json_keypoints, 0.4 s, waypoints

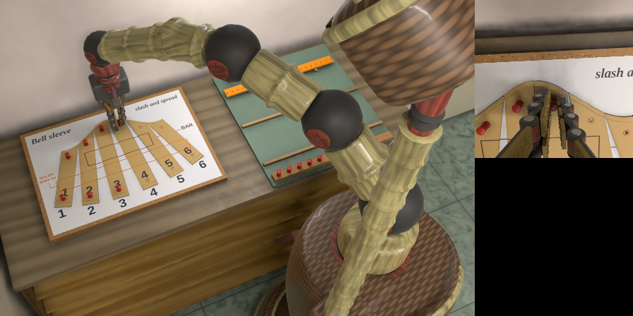R 761 213 40, 1 0 -100, -30 -95 0, 8. Base. Camera -182 636 1291, 42 -39 -82, -66 -75 3
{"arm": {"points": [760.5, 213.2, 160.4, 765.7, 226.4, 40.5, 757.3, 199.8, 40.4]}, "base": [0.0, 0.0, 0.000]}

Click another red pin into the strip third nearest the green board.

{"arm": {"points": [761.0, 212.9, 160.2, 767.8, 231.3, 40.2, 756.1, 194.0, 40.2]}, "base": [0.1, 0.1, 0.000]}
